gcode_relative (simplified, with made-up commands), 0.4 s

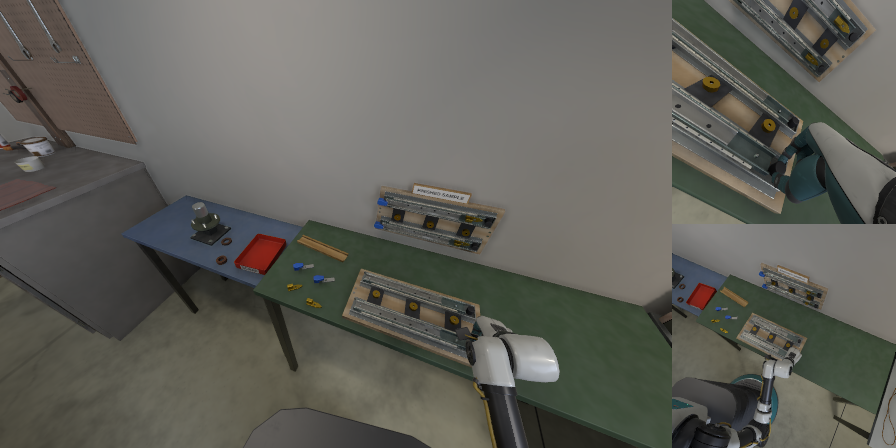R 411 -307 44, 0 0 -100, 98 -18 0, 5, tips 16 32 124, 16 60 126, 7 45 63, -10 43 56, -22 42 50. Base. Camera 74 13 698, 75 16 -64, 20 -98 0

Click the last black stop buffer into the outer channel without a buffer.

G91 G1 X-1.7 Y0.1 Z-13.3 A0.0 B0.0 C0.0 S0.0
